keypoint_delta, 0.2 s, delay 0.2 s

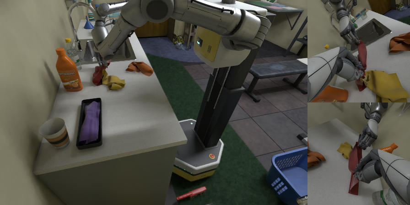R -325 459 1041, 0 100 -7, 3 -7 -100, 0, tips 18 47 133, 25 60 135, 6 59 135, -11 54 132. L -276 459 858, -3 100 6, 47 6 -88, 0, tips 18 -45 133, 24 -60 135, 6 -60 135, -11 -55 132. Base. Camera 1505, 2 66 75, 100 -3 0

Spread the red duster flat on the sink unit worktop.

R529558502497499512499500512t501513495i498491497m500497498 L527557511504500487501501496t501487495i498510496m500503499r500500500 B500500500
